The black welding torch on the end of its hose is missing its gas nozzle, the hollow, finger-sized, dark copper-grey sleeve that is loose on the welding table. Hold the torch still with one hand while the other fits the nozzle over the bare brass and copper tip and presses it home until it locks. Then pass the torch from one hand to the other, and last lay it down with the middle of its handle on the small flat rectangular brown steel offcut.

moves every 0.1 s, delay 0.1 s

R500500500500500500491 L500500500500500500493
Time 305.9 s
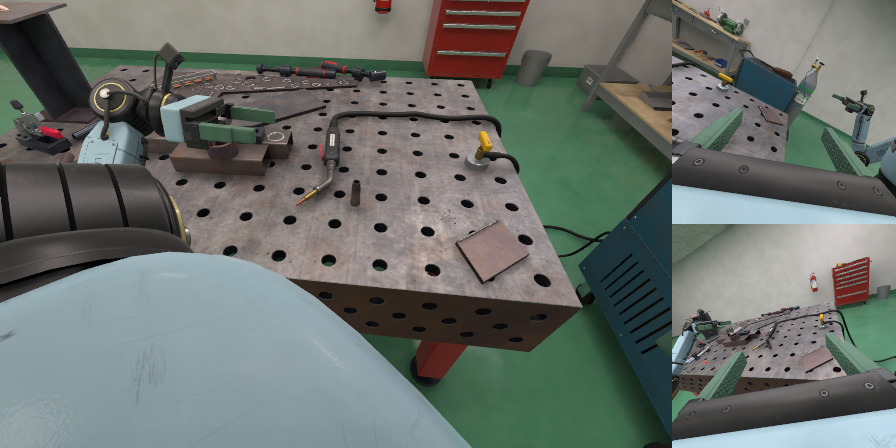C545 R575551277479506598598507521110e556609194 L475557360599508491493474404110e414590301

R499500502499500502500 L501500500500500501500
R497501504498500506467 L502501501499499502483
R495503509495500512500 L505503503498498504500
R492504514492500518465 L508504504498496506477
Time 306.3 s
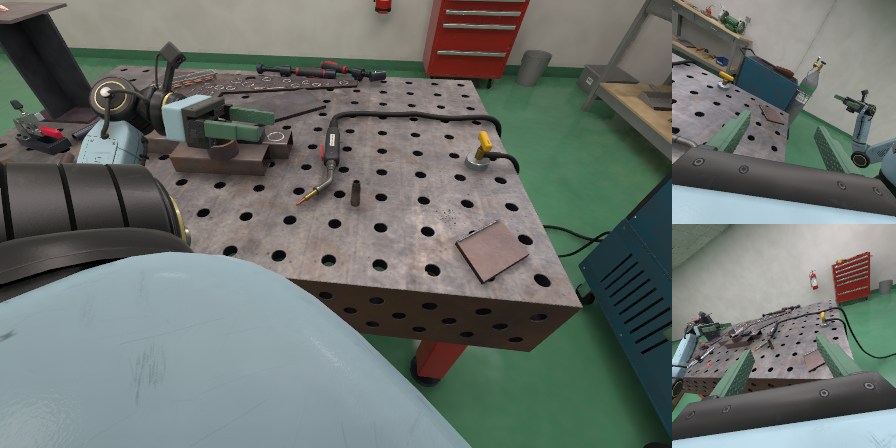C545 R574551279478508597596517520074e556609196 L476557360599511492495473404086e414590301

R489504519490500524500 L511505505497495509500
R486505522489500529486e486496528 L513506506496494511479
R485506523488501531500e483495530 L515509508495492514500
R485506523487502531500e492494521 L517510509495490516494
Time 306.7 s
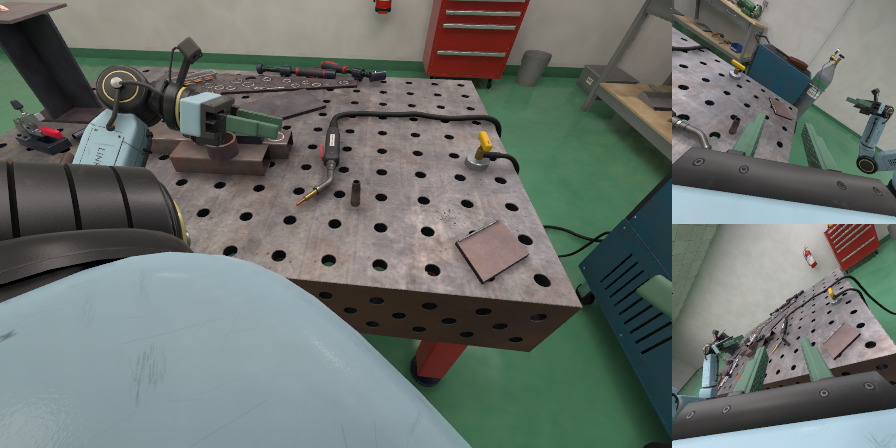C545 R569553286474513596584551516046e553608204 L481560362597524498506469405051e411587302

R486506523486502530500e501494514 L518511508495490516500
R487506523485502530500e506494512 L519512508495489515500
R486506523485503530500e508495511 L518513510495489515500
R485505523485504529500e512495508 L517513510495488516500
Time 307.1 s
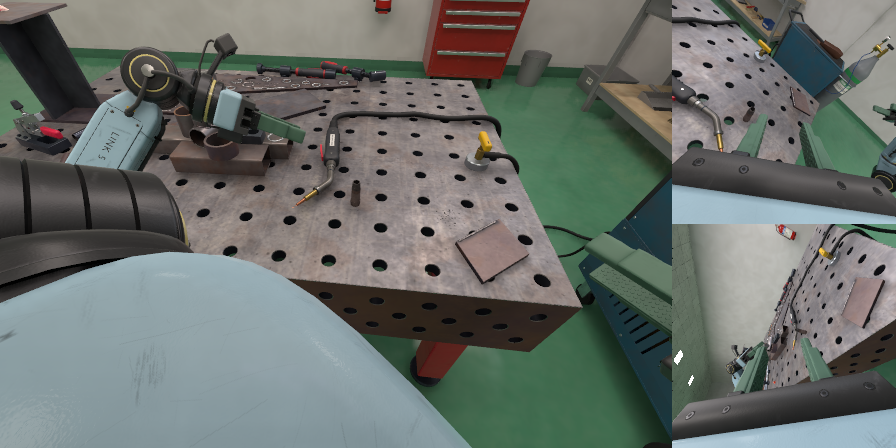C545 R562556298469521593548588496046e552605213 L490565367586549511531466411046e405577309

R486505523485505529500e509494509 L517514509495488515500
R487505523485505529500e509493510 L518515508496488515500
R486506523484505529500e510493511 L517516509496487515500
R486506522484506529500e509492512 L517516509497487514500
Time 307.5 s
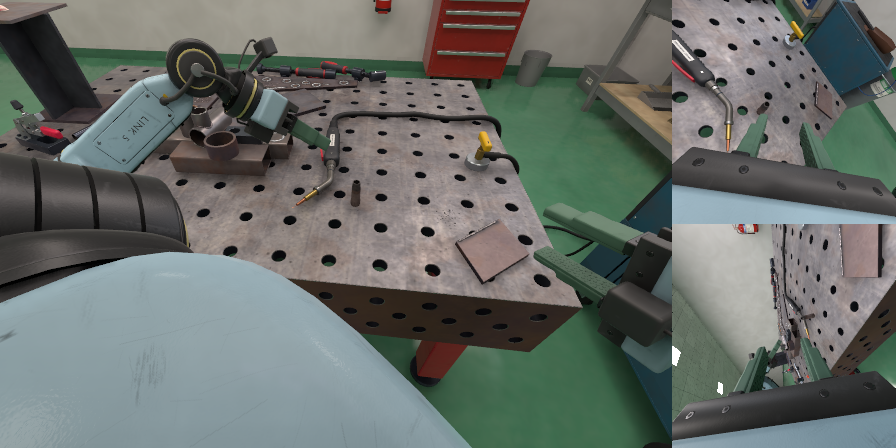C545 R557558307465527590512596476046e556603216 L497571370572566521551469420046e404569316

R486505522483507528500e511491512 L516517508497486514500
R486505523483507528500e514489512 L516518508497486514500
R487506523483508528500e510489514 L517518508498486514500
R487506523482508527500e508488514 L517519508498486514500
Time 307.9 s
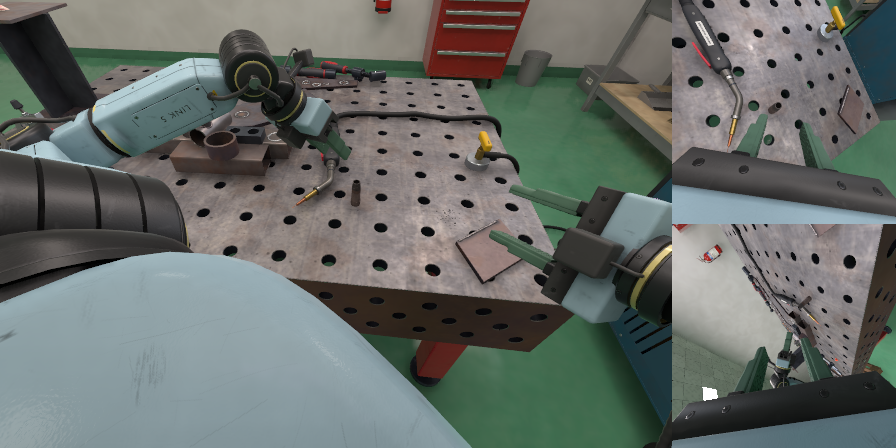C545 R551560317461533586469583453046e560599221 L504579374551581530572479434046e407555329

R486505523482508527500e511486514 L515518508499486513500
R486505522482509527500e514485513 L514516507499488511500
R488505520482509524500e512486513 L512514505499490509500
R489504519484508521500e505488514 L509512504500491507500
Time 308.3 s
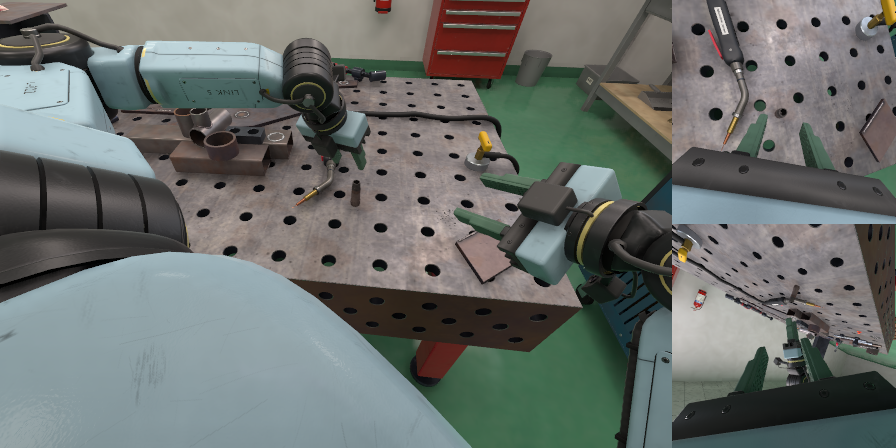C545 R544563328456541580433544441046e566592229 L510588377527589537587495450046e422529347

R491503515488507517500e502491511 L507509503500494505500
R493502509492505511500e502494506 L505506501500496504500
R497501504496502506500e502496503
R499501502
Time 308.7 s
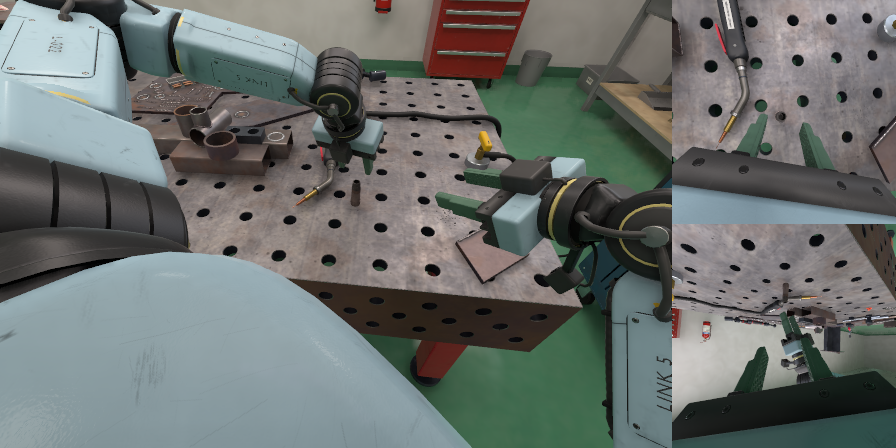C545 R541564332454543578422523441046e567589232 L512590378518591538590500457046e430521350

L500500500
hold
hold
L500502501
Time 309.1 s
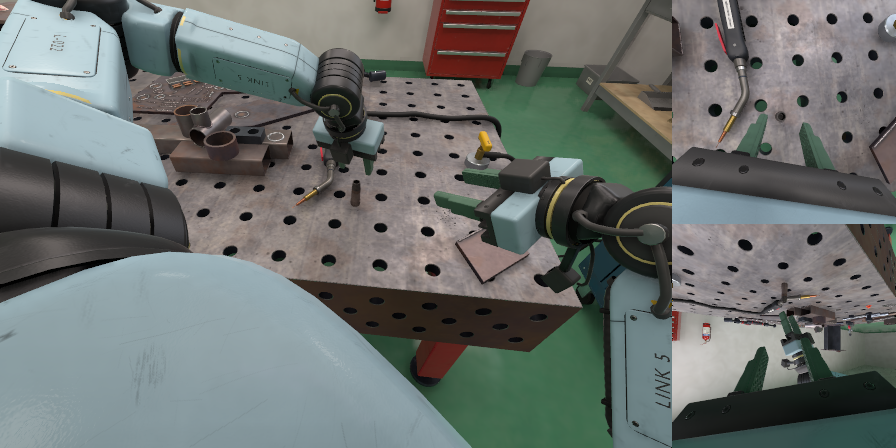C545 R541564333454543578422523441046e567589232 L512590378518590538590500457046e430521350

L500505502
L501509502
L501514503
L501518505
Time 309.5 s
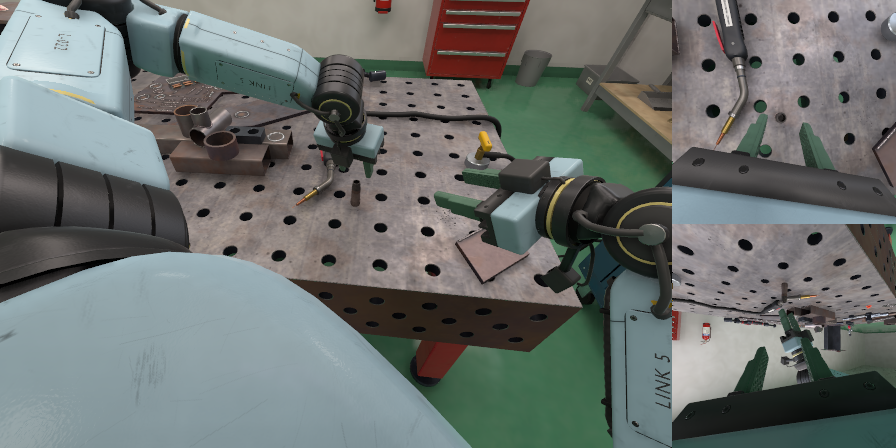C545 R541564333454543578422523441046e567589232 L513593378518591538590500457046e431521351

L502521506
L502521504
L502519504e514493504
L501515504499500500500e512490503
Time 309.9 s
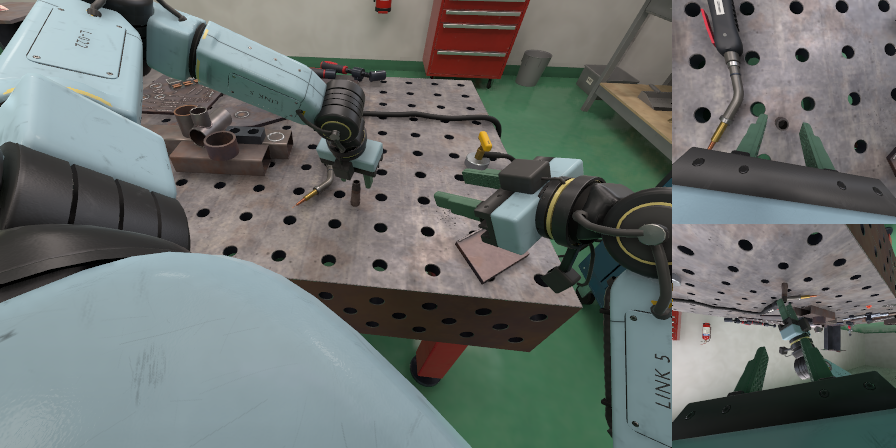C545 R541564333454543578422523441046e567589232 L513602380518591538590500457046e436520352

L501510503e508495502
L501506501
hold
hold
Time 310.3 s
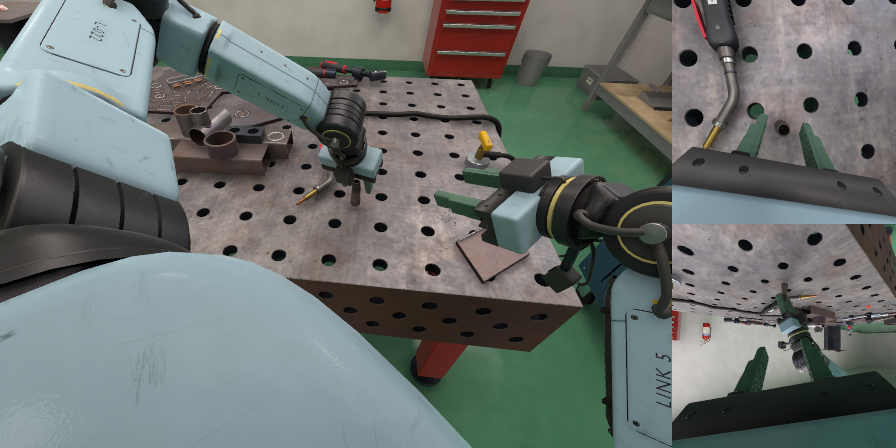C545 R541564333454543578422523441046e567589232 L514606382518591537590500457046e440518353

L499500500500500500460
L499500500500500500460
L500500500500500500460
L500500500500500500473
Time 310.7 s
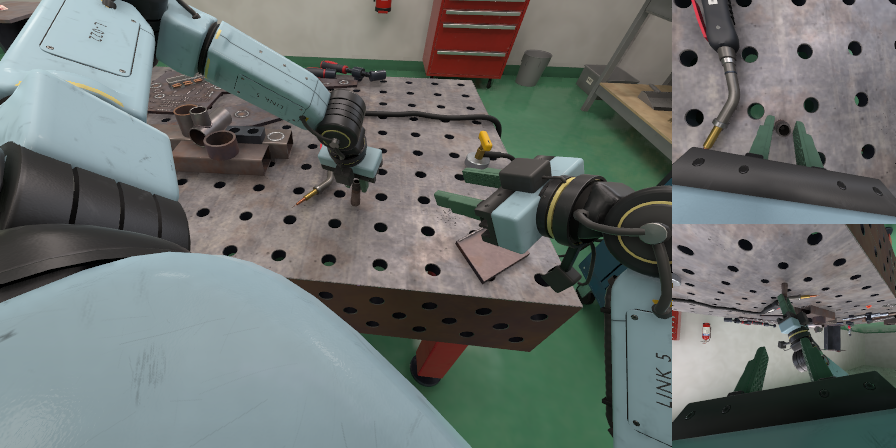C545 R541564333454543578422523441046e567589232 L513606382518591537590500457021e440518353

hold
L500500500
hold
hold
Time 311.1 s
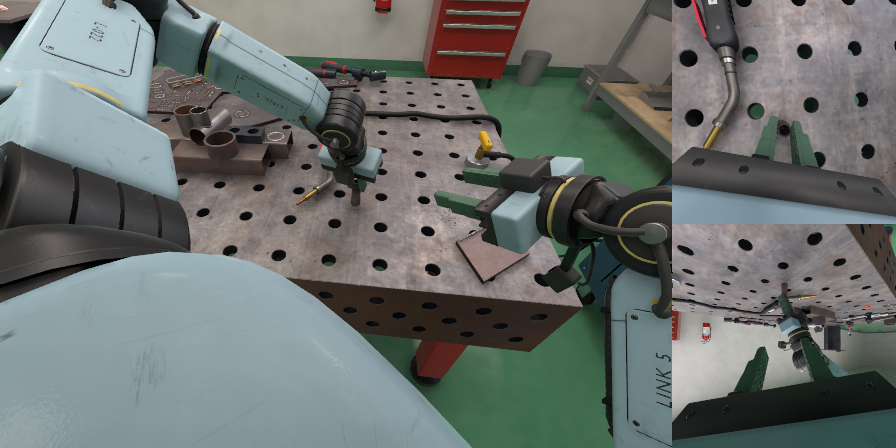C545 R541564333454543578422523441046e567589232 L514606382518591537590500457019e440518353

L500496500
L500492499
L502485496500501498500
L505479491499502496500
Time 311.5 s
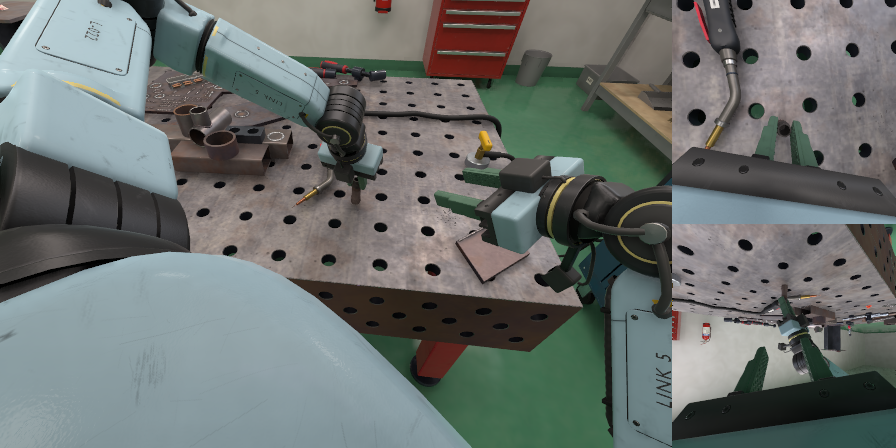C545 R541564333454543578422523441046e567589232 L514603381519591537590500457019e439517353

R499500500 L509472484498504493500
R499501502 L512468478498506491500
R496503506 L514466472497507489500
R494505510 L517465468496508487500
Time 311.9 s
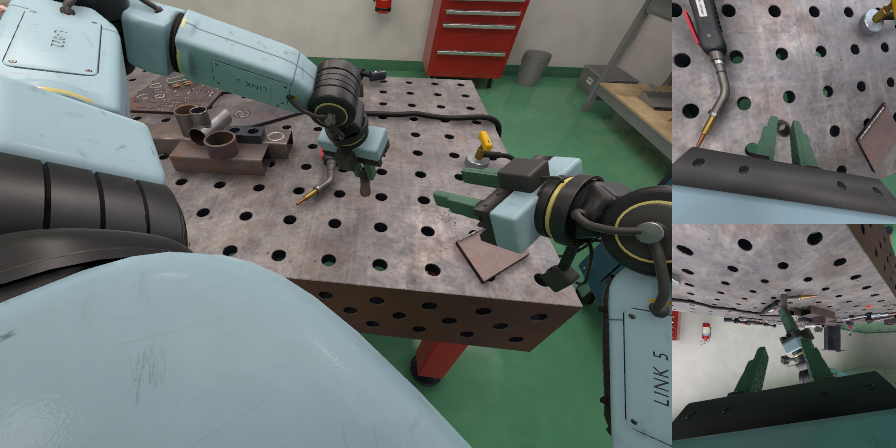C545 R541564333454543578422523441046e567589233 L518591374531589533586488451019e431520350

R491508515e500494505 L518465467496509486500
R489510518e504492506 L517466468497509486500
R490510518500501500500e501493507 L515469471497507487500
R491509515 L513474476497506490500
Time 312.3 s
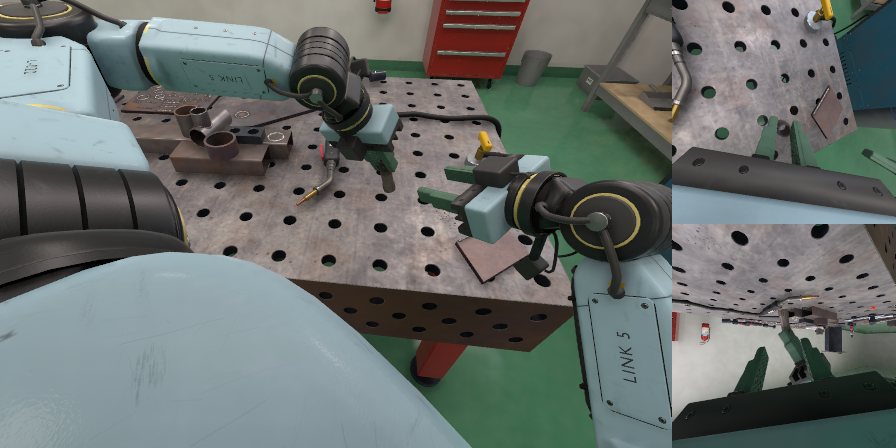C545 R537568340454543578422523441046e567587235 L525576359552582524575469442019e422527347

R494505510 L509481483498505493500
R497504506 L506489489499503495500
R498502503 L503495495
hold
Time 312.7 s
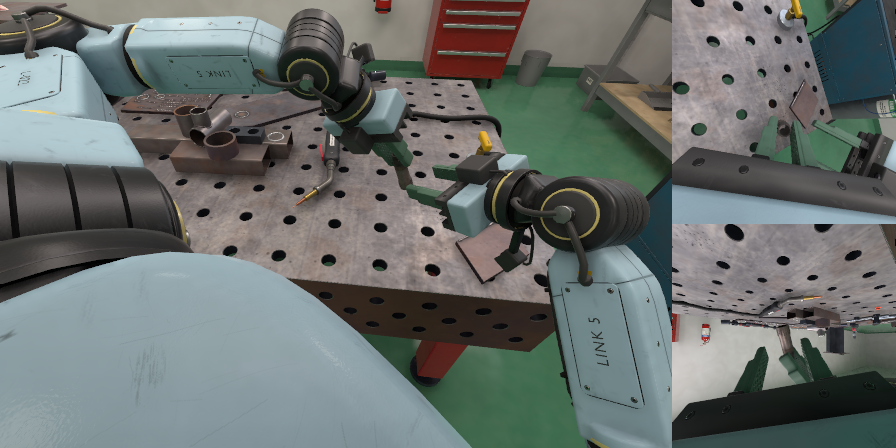C545 R534570344454543578422523442046e565585237 L529569353561577518568461438019e420530345

R500500500
hold
hold
R498500503
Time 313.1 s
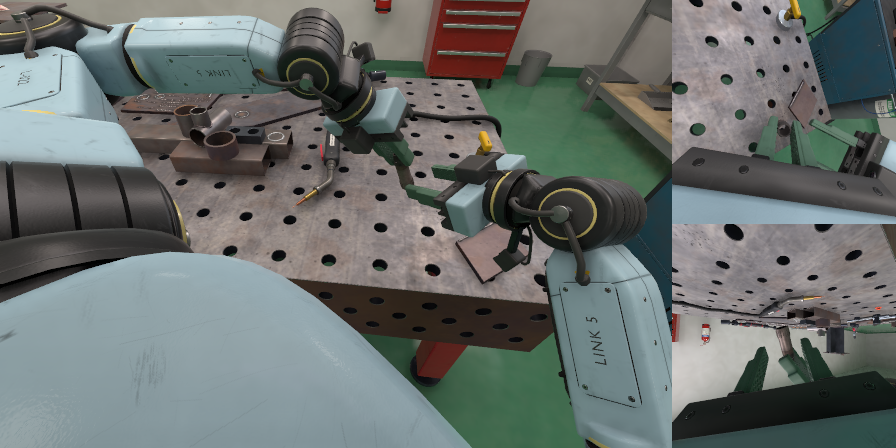C545 R534570344454543578422523442046e565585237 L529569353561577518568460438019e420530345

R495501507e503494504
R492503512e506490506
R490505515e501490509
R487505517501499500500e499490510
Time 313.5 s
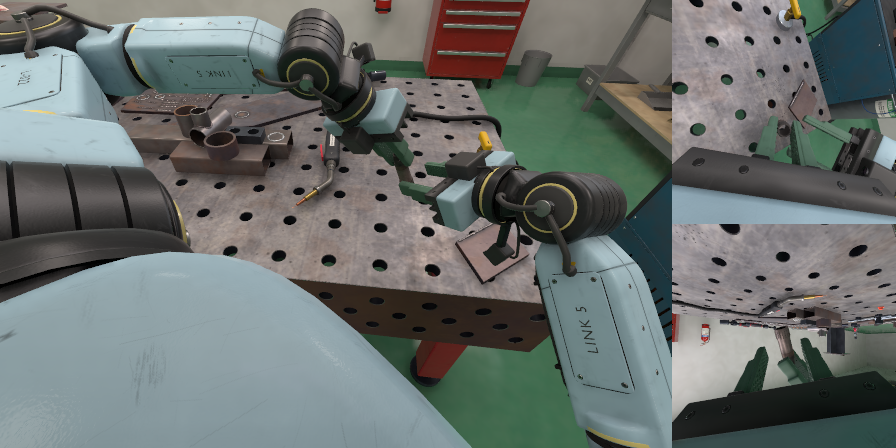C545 R532571348454543578422523442046e566583239 L529569353561577518568461438019e420530345

R488504516e501488510
R492503513e502489508
R495502508e502492505
R497502504e502496502
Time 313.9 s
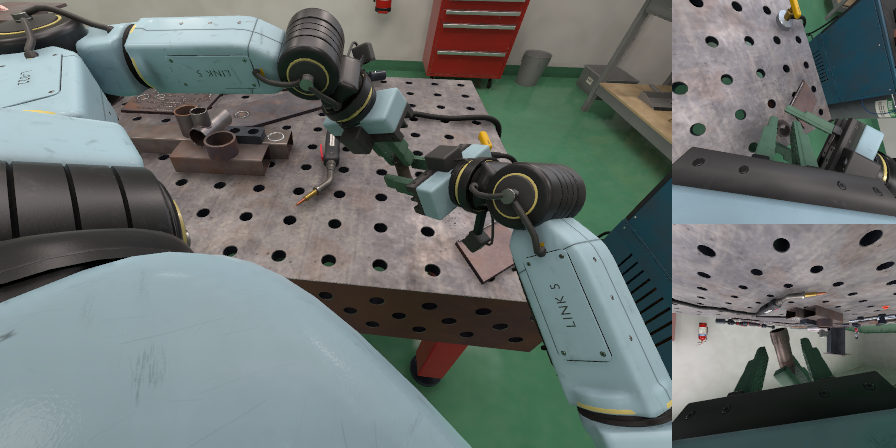C545 R527573354453542578423523441046e566578243 L529569353561577518568461438019e420530345

hold
hold
R500500500500500500460
R500500500500500500460
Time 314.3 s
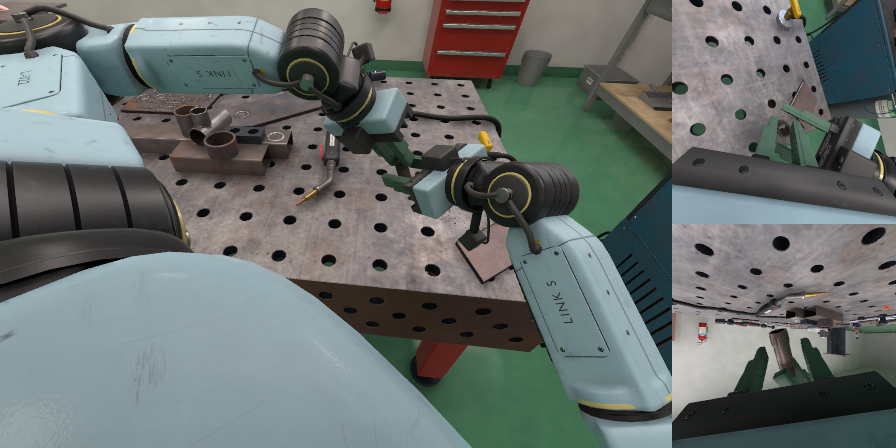C545 R527573355454542578423523441044e566577243 L529569353561577518568461438019e420530345

R500500500500500500463
hold
hold
hold
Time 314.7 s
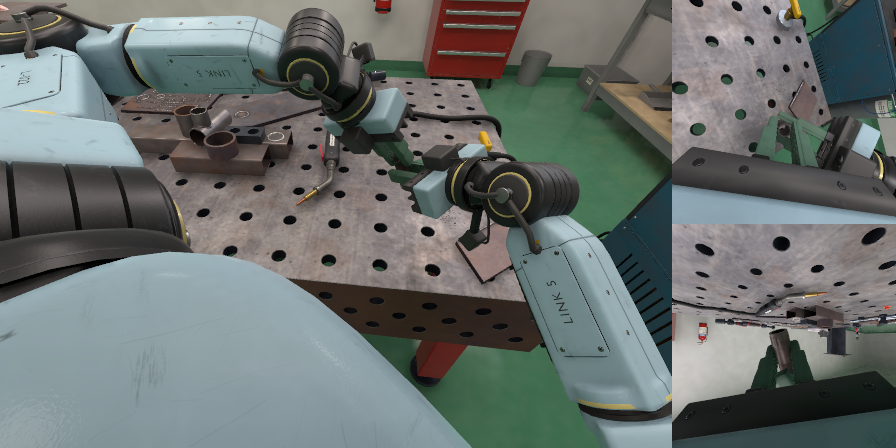C545 R527573355454542578422523441019e566577243 L529569353561577518568460438019e420530345

hold
hold
L500500500500500500515
hold
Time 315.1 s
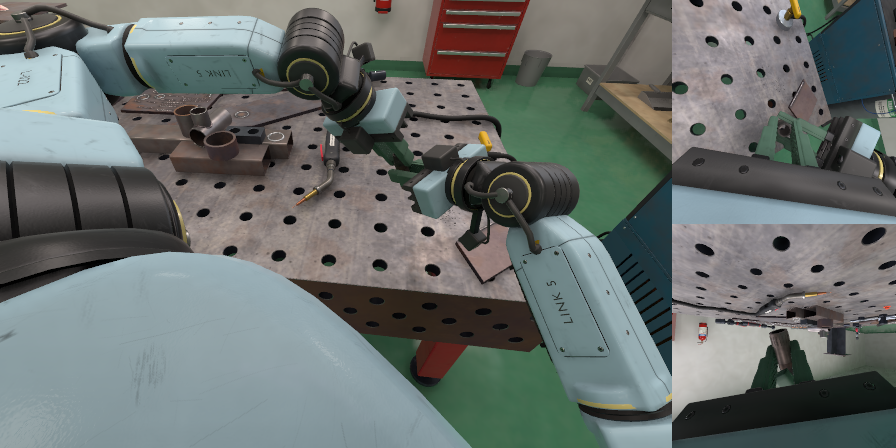C545 R527573355454542578422523441019e566577243 L529569353561577518568461438020e420530345

L500500500500500500513
hold
hold
hold
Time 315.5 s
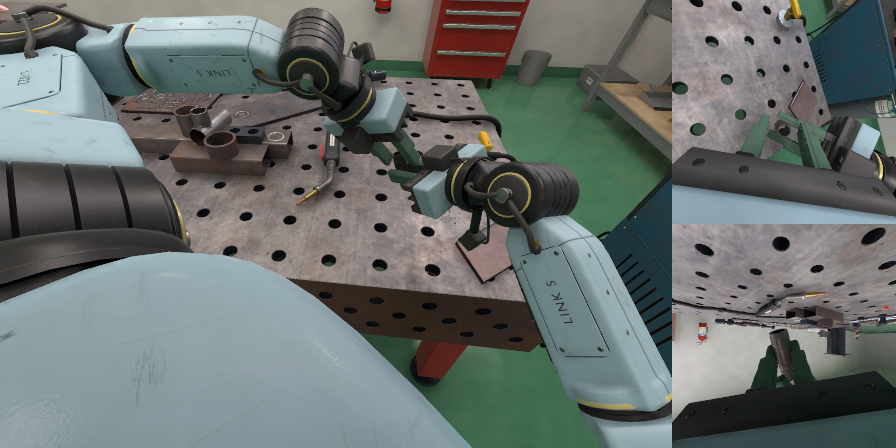C545 R527573355454542578423523441019e566577243 L529569353561577518568461438040e420530345

L499498499500500500506
L496495498
L492492500500500500503
L489490504500499501500
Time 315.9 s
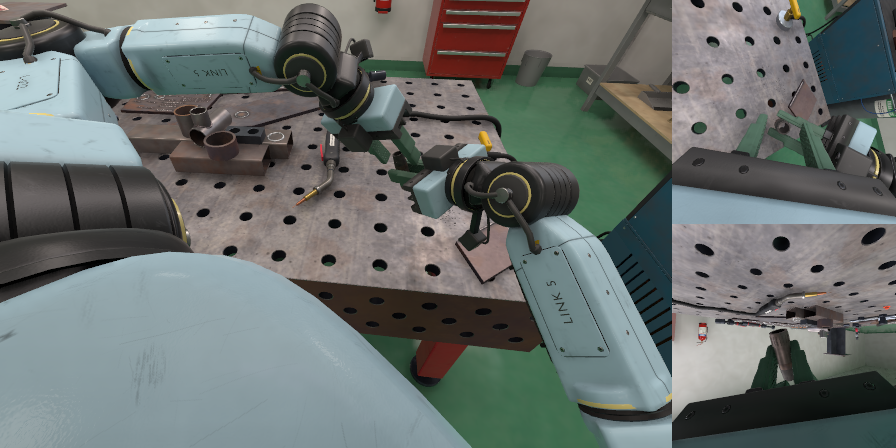C545 R527573355454542578423523441019e566577243 L527568352561577518568460438049e420531345

R500500499500500499500 L486491513499497503509
R500500498501499499500 L484494525499494504500
R499503494502496496500 L483499537500492506507
R497506488503493492500 L484506548500490508500
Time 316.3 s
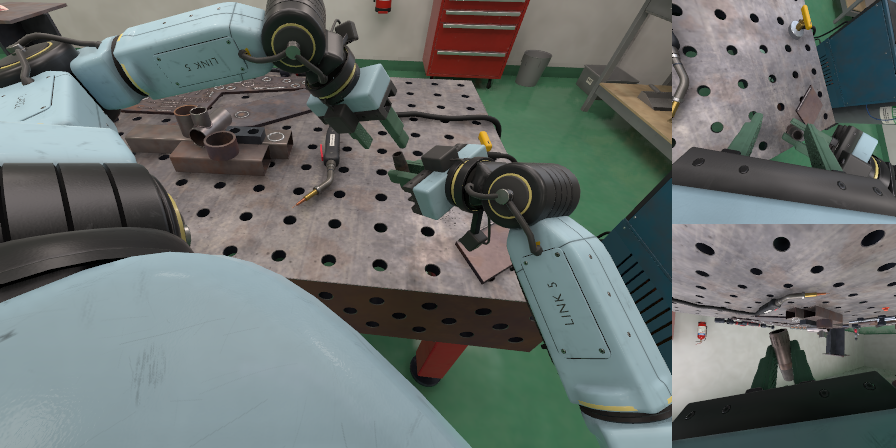C545 R527573354453542578424525440019e567577243 L521564360557580521573463443064e418537343

R495509481506488487500 L486512554500488509500
R493513474508483483500 L486515555500487509500
R492515469510480480500 L485517554501488508500
R492515466511479479500 L486519553501488508500e514478508
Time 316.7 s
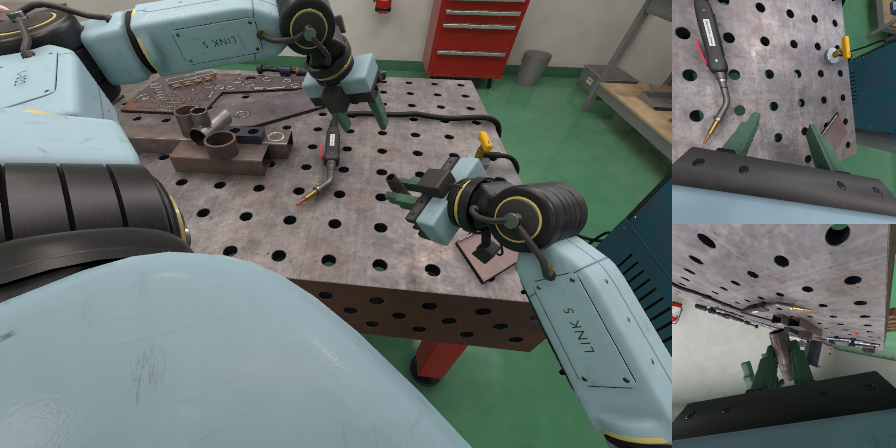C545 R524578345448546572444546431019e572579239 L515570383542586529586473457065e420530345

R492516466512478480500 L486521552501488508500e520475509
R492516466513477481500 L487523551502489507500e524477510
R492516466513477481500 L487523551502489507500e529480511
R491515466513477482500 L487527550502489507500e535483512
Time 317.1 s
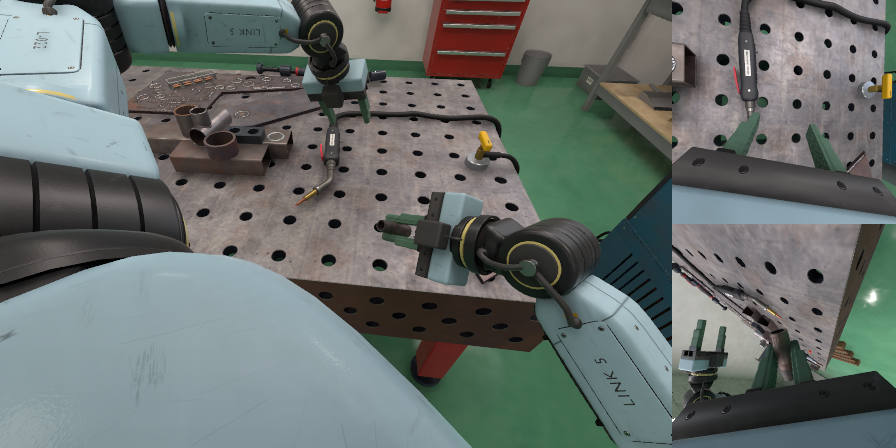C545 R521585330440550563485570430019e580582231 L509579406526589536595484472065e428520349

R491516466514476483500 L488528550503489507500e540487512
R492515467515476484500 L488529548503489506500
R493514468515477485500 L489529543503490506500e545501511
R493513471513479487500 L491527539503491505500e547504509
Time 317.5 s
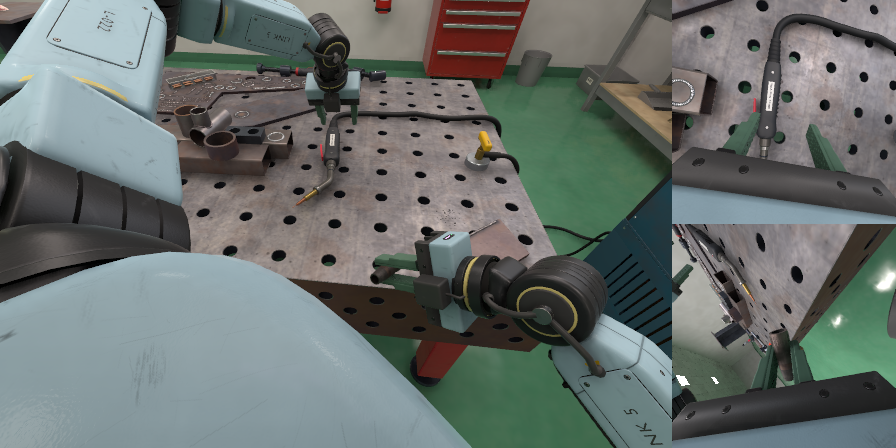C545 R517593314433554551530583453019e588582222 L503593429509590543599495489065e450515355

R495511477510483490500 L493521531502493504500e541507506
R497507485507489493500 L495515520502495503500e530506503
R497504491504494496500 L498509511e519503501
L500503505e509500500
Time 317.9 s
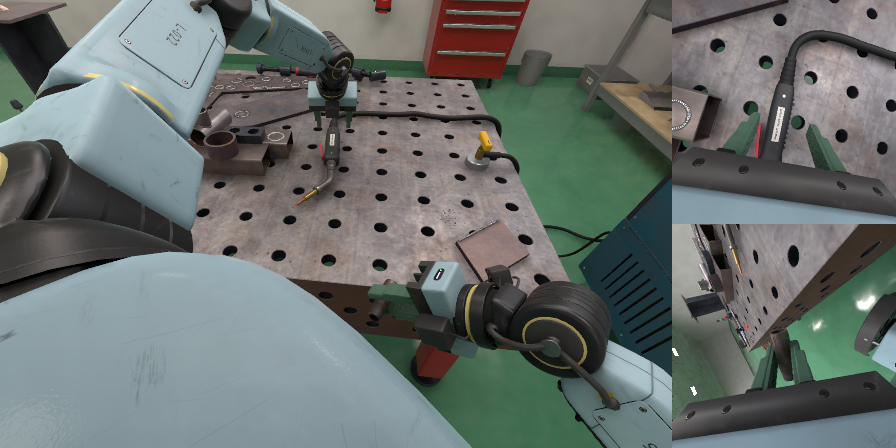C545 R515596307431556545546583469019e590582219 L500599438501589545600500497065e462517357

hold
R500500500500500500500
hold
hold
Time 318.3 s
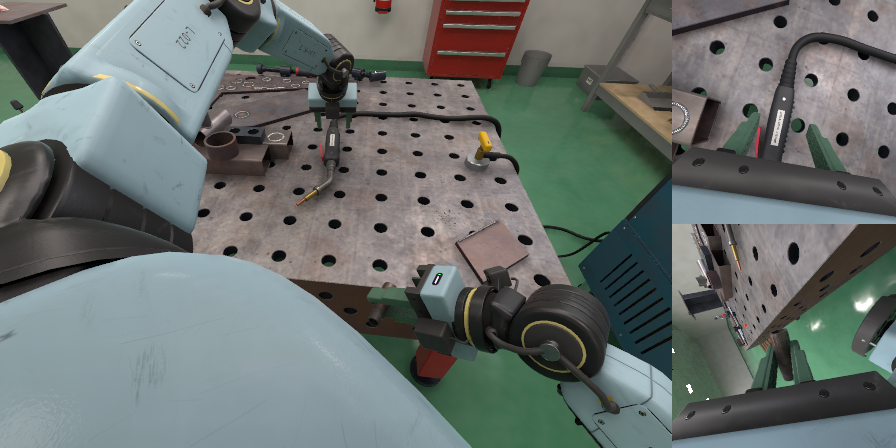C545 R515596306430556545547583470019e590582218 L500600439501589545600500497065e464518357

R500499500e501502501 L500499500e499501499
Re502504503 Le498503499
Re503506504 Le497505499
R500498501e503508504 L500499500e496507498
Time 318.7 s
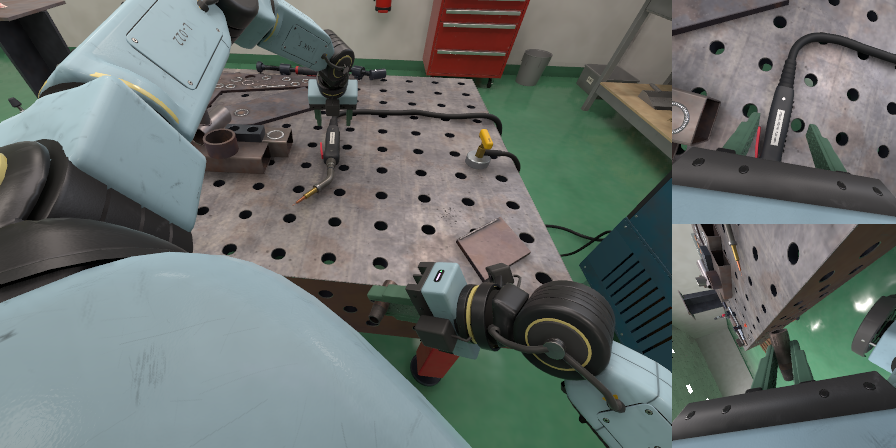C545 R515594306431556545547583470019e591580219 L500597439501589545600500497065e464516357

Re503510505 Le496508498
Re503510506 Le496510498
Re504511506 Le496511498
Re504511506 Le496511498
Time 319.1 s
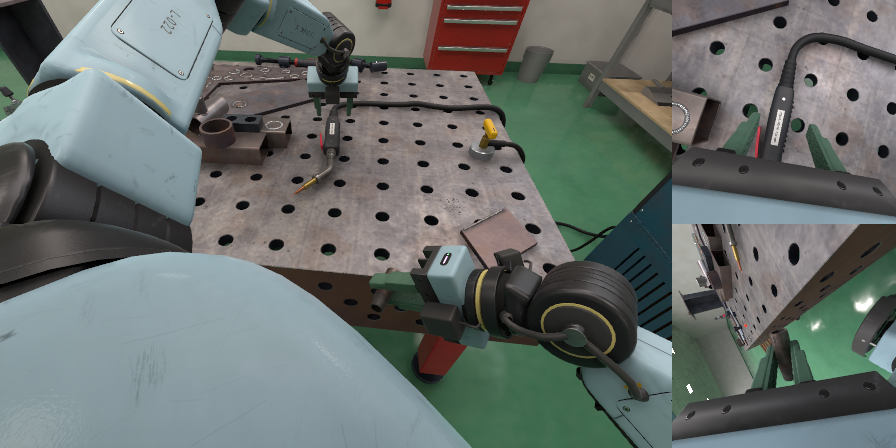C545 R515587306431556545547583470019e592577221 L500590439501589545600500497065e462512356

Re503511506 Le496511498
Re503510506 Le496511498
R500500500e503509506 Le497511498
Re502508505 L500500500e498509498
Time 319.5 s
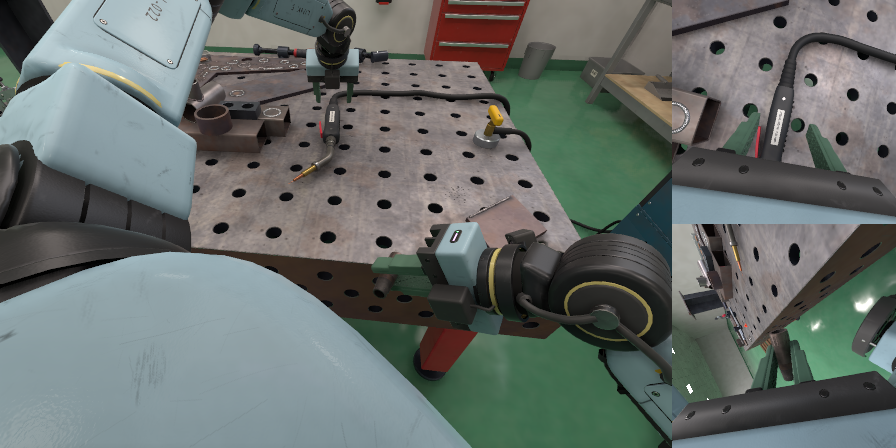C545 R515578306431556545547583469019e593573224 L500581439502589545600500497065e460508355

R500500500e502506503 Le499507499
Re501505502 L500501500e499505499
Le500504500
hold
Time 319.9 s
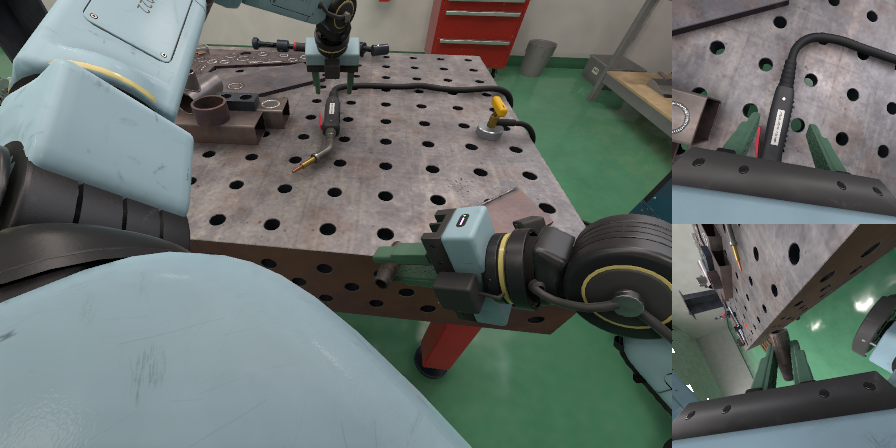C545 R515573306431556545547583470019e594571225 L500577439501589545600500497065e460507354

hold
hold
L500500500
hold
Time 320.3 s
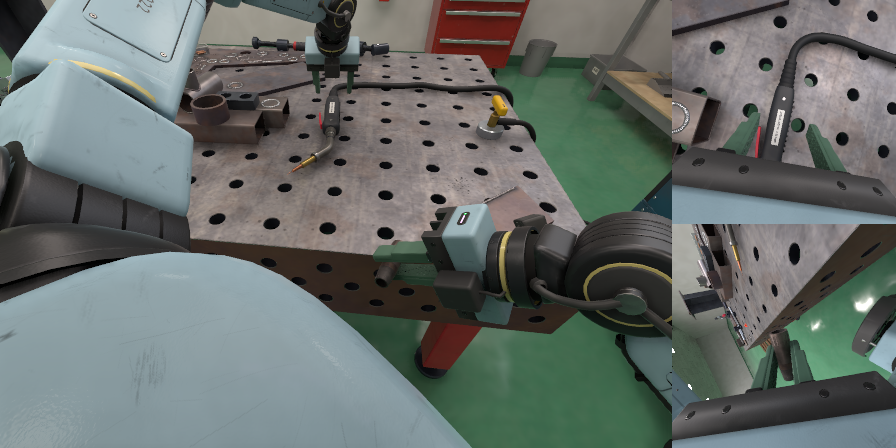C545 R515573306431556545547583470019e594571226 L500576439501589545600500497065e460507354

L500502500
L499505501
L499510503
L499516504
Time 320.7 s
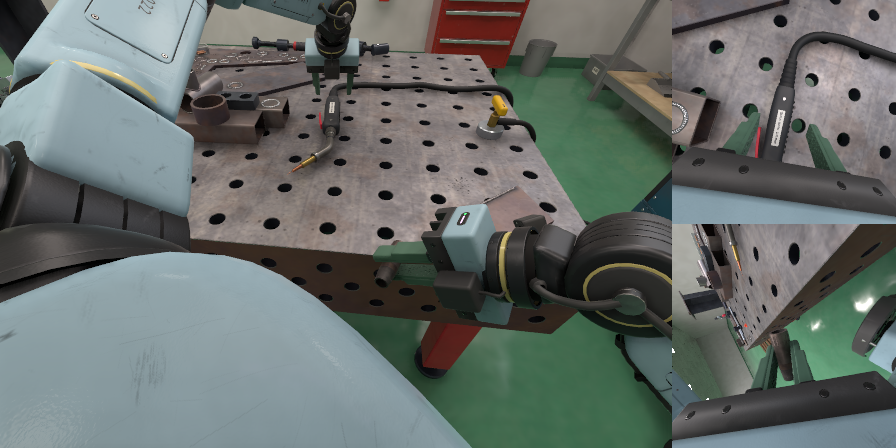C545 R515573306431556545547583470019e594571226 L500578439501589545600500497065e460507355

L499520505
L498521505
L499522505
L499521505
